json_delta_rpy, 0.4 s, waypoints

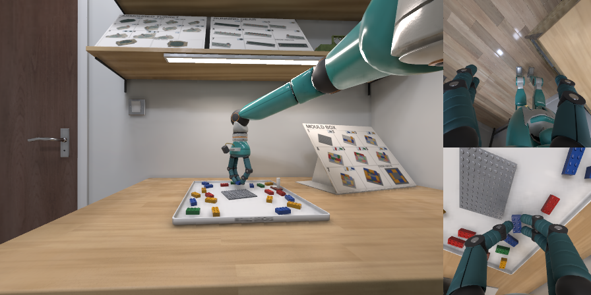R 503 -520 37, 0 1 -100, 99 -11 0, 12, tips 0 -15 145, 12 13 147, -12 14 146. L 470 156 219, 0 0 -100, 0 -100 0, 126, tips 0 75 145, 12 -74 147, -12 -74 147. Base. Head -46 0. Camera 158 -65 160, 70 -72 0, -72 -70 0

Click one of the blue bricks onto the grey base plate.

{"right": {"position": {"x": -7.6, "y": 42.5, "z": -0.1}, "rotation": {"roll": 0.5, "pitch": -0.7, "yaw": 34.3}, "grip": 0.00, "thumb": {"thumb_x": 0.0, "thumb_y": 5.9, "thumb_z": -2.3}, "index": {"index_x": 0.0, "index_y": -4.1, "index_z": -1.3}, "middle": {"middle_x": 0.0, "middle_y": -4.8, "middle_z": -1.7}}, "left": {"position": {"x": -0.1, "y": 0.1, "z": 0.0}}, "base": {"forward": -0.1, "left": 0.3, "turn_left": 0.0}, "head": {"pan": 0.1, "tilt": 0.0}}
